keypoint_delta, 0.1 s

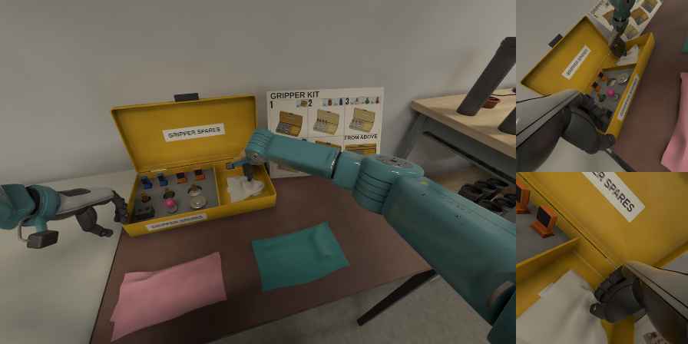R -33 475 521, 0 100 0, -25 0 97, 12, tips 15 33 124, 21 60 125, 4 61 125. L -328 388 259, 1 100 0, -25 0 -97, 20, tips 15 -29 124, 21 -65 126, 4 -64 125. Base. Head -14 41. Camera 500, 0 66 75, 100 0 0

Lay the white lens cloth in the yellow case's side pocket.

R500498500499500504501500496t500500500i500499500m500500500 L500500500499500496502500505t500501500i500500500m500500501 B500500500 E499500
